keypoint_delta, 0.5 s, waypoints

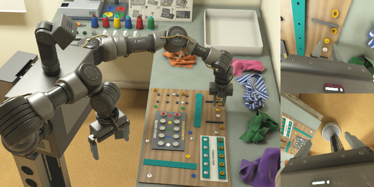R -122 996 878, 0 100 0, -77 0 -64, 110. L 350 1398 1497, 0 100 0, 99 0 -11, 32. Base. Camera 1452, -2 66 75, 100 3 0

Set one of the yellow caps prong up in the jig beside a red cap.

R500500500 L499533499500501500500501500 B500500500
